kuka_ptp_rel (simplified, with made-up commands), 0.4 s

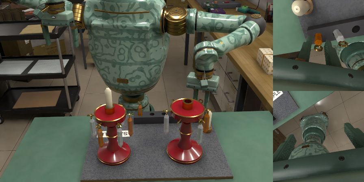R joints 136 40 -97 115 -95 115 -144, 383 -151 322, 0 0 -100, 0 -100 0, 110. L joints 75 92 -76 133 115 -99 -116, 327 387 91, 0 0 -100, -14 -99 0, 28. Torso joints 303. Base. Camera 1252 421 670, -83 -26 -50, -29 96 -3

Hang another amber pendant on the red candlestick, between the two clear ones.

R: PTP_REL {A1 -0.02, A2 -0.03, A3 -0.02, A4 -0.05, A5 -0.01, A6 -0.01, A7 -0.03}
L: PTP_REL {A1 -0.16, A2 -0.06, A3 -0.14, A4 -0.14, A5 -0.33, A6 0.29, A7 -0.19}
